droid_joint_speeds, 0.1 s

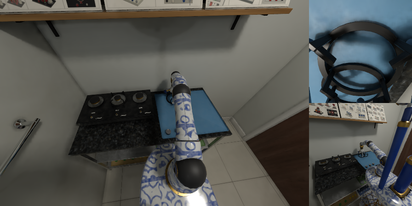R joints 8 70 -8 46 2 63 8, 686 -139 26, 0 -9 -100, 94 -33 3, 142, tips 0 -88 143, 76 44 143, -76 44 143. Torso joints 580. Base. Camera 17 141 761, 64 -9 -76, -13 -99 0

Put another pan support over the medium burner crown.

[0.00, 0.03, 0.00, 0.00, 0.00, -0.02, 0.01, 0.00, 0.000, 0.010, 0.010, -0.010, -0.011, 0.011, 0.010, -0.011, 0.011, 0.000, 0.000, 0.000, 0.00]
